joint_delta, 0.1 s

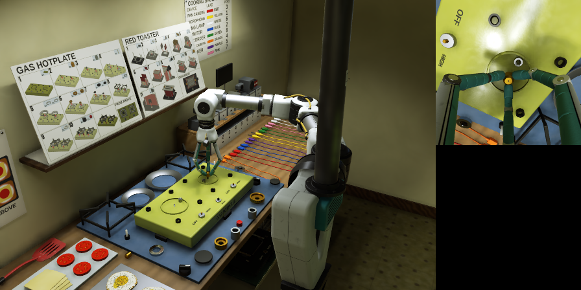R joints 93 63 -88 83 -90 93 -161, 560 -389 102, 0 -1 -100, 100 1 0, 14, tips 0 -13 199, 11 7 199, -12 7 199. Torso joints 348. Base. Camera -216 776 914, 48 -76 -44, -85 -53 -1

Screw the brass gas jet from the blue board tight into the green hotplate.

R500500500501499498496486t500506498i493495497m508494497 B500500500
